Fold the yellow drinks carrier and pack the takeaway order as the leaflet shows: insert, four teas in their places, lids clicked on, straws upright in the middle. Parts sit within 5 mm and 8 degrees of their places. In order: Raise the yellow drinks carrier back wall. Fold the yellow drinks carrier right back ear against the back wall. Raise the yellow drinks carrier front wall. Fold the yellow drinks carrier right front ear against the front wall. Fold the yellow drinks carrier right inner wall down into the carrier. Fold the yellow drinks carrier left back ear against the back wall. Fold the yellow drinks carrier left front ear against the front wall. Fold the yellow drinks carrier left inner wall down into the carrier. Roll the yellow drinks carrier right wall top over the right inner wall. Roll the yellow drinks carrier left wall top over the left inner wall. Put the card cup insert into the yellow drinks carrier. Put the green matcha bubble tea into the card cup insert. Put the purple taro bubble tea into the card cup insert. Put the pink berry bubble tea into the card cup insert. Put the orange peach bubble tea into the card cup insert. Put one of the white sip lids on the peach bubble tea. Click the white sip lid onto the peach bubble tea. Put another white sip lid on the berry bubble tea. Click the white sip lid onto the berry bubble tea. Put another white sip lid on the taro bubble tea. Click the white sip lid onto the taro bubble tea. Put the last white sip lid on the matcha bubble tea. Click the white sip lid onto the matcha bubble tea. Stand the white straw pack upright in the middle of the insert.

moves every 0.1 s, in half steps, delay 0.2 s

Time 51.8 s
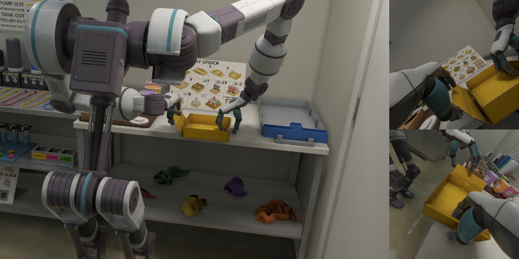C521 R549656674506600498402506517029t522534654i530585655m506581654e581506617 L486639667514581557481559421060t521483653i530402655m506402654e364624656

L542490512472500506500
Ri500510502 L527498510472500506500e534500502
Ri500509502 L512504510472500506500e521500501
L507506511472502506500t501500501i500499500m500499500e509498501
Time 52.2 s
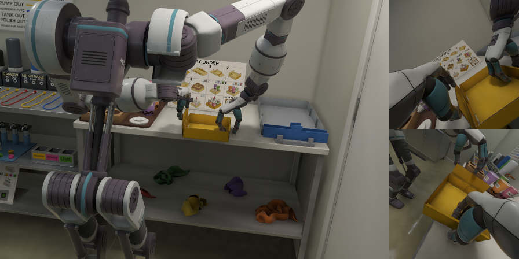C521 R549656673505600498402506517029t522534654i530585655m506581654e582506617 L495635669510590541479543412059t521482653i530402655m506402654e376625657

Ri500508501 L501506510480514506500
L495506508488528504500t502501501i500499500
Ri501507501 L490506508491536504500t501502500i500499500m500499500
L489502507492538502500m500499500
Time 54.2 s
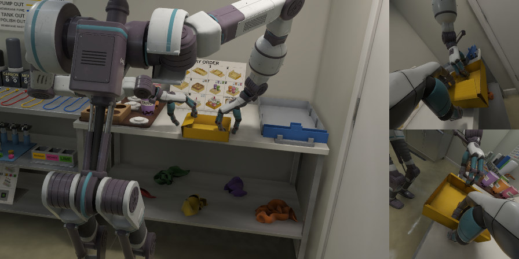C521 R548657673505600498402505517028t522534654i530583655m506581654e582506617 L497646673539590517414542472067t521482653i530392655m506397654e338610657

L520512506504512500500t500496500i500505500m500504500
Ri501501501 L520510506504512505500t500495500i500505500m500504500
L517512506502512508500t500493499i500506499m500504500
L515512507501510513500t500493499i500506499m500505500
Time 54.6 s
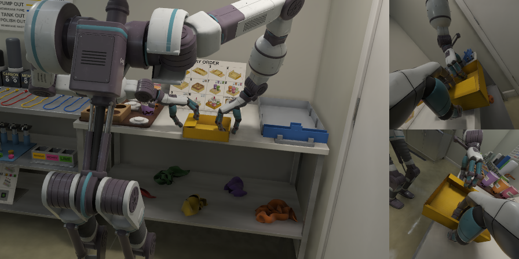C521 R548657673505600498402506517028t522534654i530583655m506581654e582506617 L501649674542589517413545482058t522478653i530398655m506400654e339608659

Ri500501501 L511514505500508519500t500492499i500506500m500505500
L510514504499508523500t500493499i500505500m500505500
Ri500501501 L507516504499508523500t500497500i500502500
L507516504501506522500i500501500m500504500
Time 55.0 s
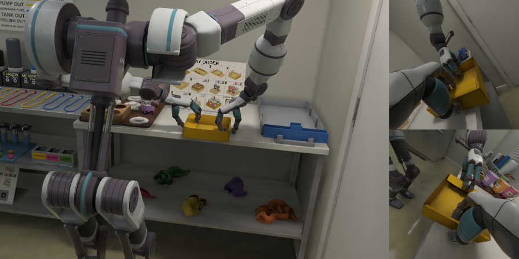C521 R548656674505600498402506517028t522534654i530582655m506581654e582506617 L502651674535592516408537489046t521472652i530405654m506405654e344600666

L505512503499504516500t501498500i500501500
Ri500501500
Lt500497500i500502500m500502500
Ri500500499 Lt500497500
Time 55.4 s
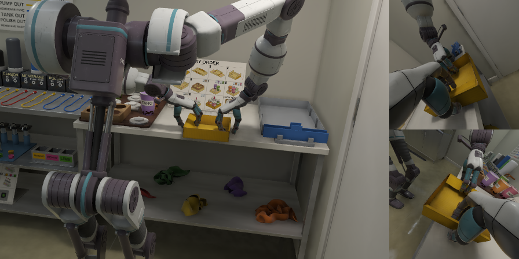C521 R548656674505600498402506517028t522534654i530582655m506581654e582506617 L503653675524596516404526492042t521471652i530407654m506409654e351591673

L502504504m500503500
Ri500499500 L504510509501506510500t501497500i500501500
Ri500499501 L503516514502514523500i500501500m500504500e542428538
Rm500501500 L502514515503514528500t500497500e553416543
Ri500499501 L499516513505512527500m500502500
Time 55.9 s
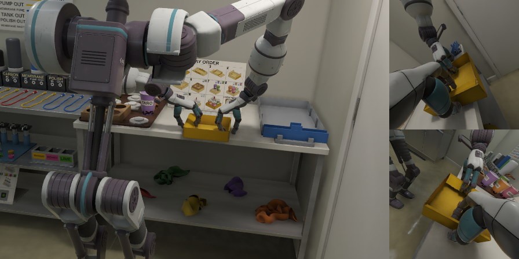C521 R548657674505600498402506517028t522534654i530583654m506581654e582506617 L502654675522596515403523494039t521469653i530409654m506410654e352589675

L496516514502510523500
Ri500498501 L498512518501508517500
L499506516501504510500t500498500i500503500m500503500
L499504509500502504500
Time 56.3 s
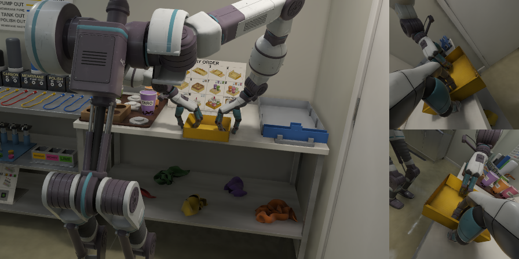C521 R548657673505600498402505517028t522534654i530583655m506582654e582506617 L501656677506598517400506504035t522467653i530410654m506412654e362575682

L498504503t500498500
L498502503t500498499i500502499m500504499
Lt500498499i500502499
Ri501499499 L501500503i500502500
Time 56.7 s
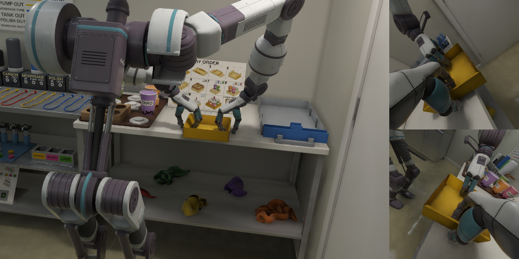C521 R548656673505600498402505517028t522534654i530582655m506582654e582506617 L501657679503598517400502506032t522465653i530412654m506413655e364571683

L502500501t500499500
L500498500
Ri500498500
Lm500503500
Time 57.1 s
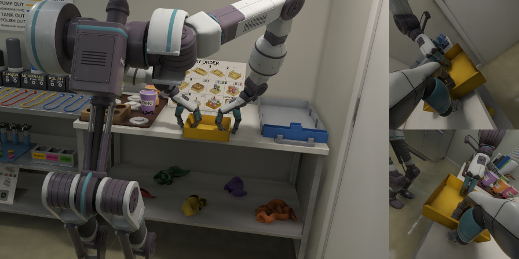C521 R548657674505600498402505517028t522534654i530582654m506582654e582506617 L500657679503599517400502506029t522463652i530413654m506414654e364571683

hold
Lt500499500
Li500502500m500503499
Ri500497500 Lm500503499
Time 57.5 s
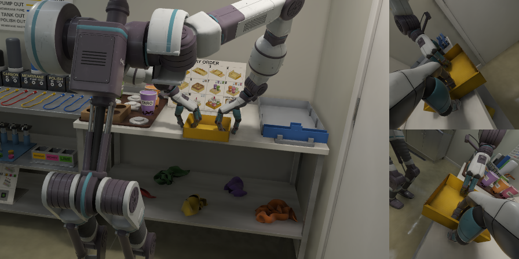C521 R548657674505600498402505517028t522534654i530582654m506582654e582506617 L500656679503598517400502506028t522463652i530413654m506414655e363571683

Lm500504499
Ri500497501 Lt500499500
Li500502499
hold
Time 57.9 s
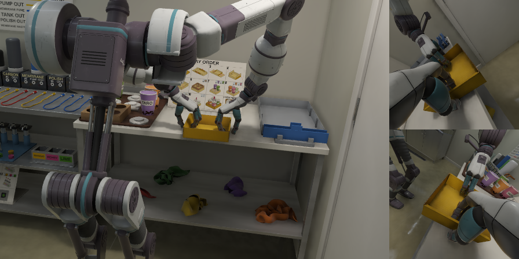C521 R548657674505600498402505517028t522534654i530582654m506582654e582506617 L500656679503599517400502506026t522462652i530414654m506415655e363571683

Ri500497500
Li500501500
hold
hold
